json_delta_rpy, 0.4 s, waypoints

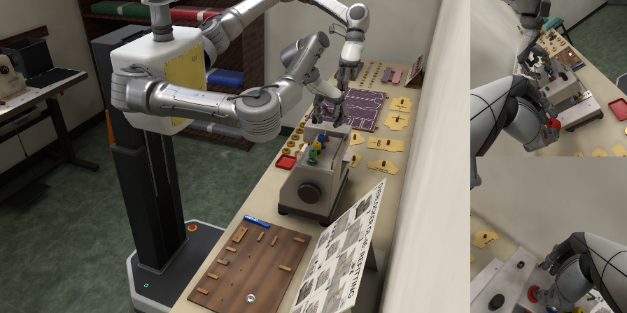R 571 109 292, 1 0 -100, 100 1 1, 34, tips 14 26 134, 26 76 136, 6 76 136, -11 43 71. L 566 320 328, 0 0 -100, -13 99 0, 14, tips 16 -34 133, 26 -64 135, 6 -63 135, -11 -46 60. Base. Camera 804 -996 894, -38 74 -55, 90 44 -4

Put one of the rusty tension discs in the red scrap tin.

{"right": {"position": {"x": -3.7, "y": -10.8, "z": -5.0}, "rotation": {"roll": -0.4, "pitch": 0.3, "yaw": 0.0}, "thumb": {"thumb_x": -0.1, "thumb_y": -0.2, "thumb_z": 0.0}, "index": {"index_x": 0.0, "index_y": 0.1, "index_z": 0.0}, "middle": {"middle_x": 0.0, "middle_y": 0.1, "middle_z": 0.0}, "ring": {"ring_x": 0.0, "ring_y": 0.0, "ring_z": 0.1}}, "left": {"position": {"x": 0.0, "y": 1.0, "z": -0.2}, "rotation": {"roll": -0.1, "pitch": 0.1, "yaw": 0.0}, "grip": 0.00, "thumb": {"thumb_x": -6.0, "thumb_y": -11.8, "thumb_z": -3.0}, "index": {"index_x": -1.3, "index_y": 4.8, "index_z": -2.5}, "middle": {"middle_x": 0.6, "middle_y": 5.6, "middle_z": -2.3}, "ring": {"ring_x": 0.0, "ring_y": 0.2, "ring_z": 0.2}}, "base": {"forward": 0.1, "left": -0.1, "turn_left": 0.0}}
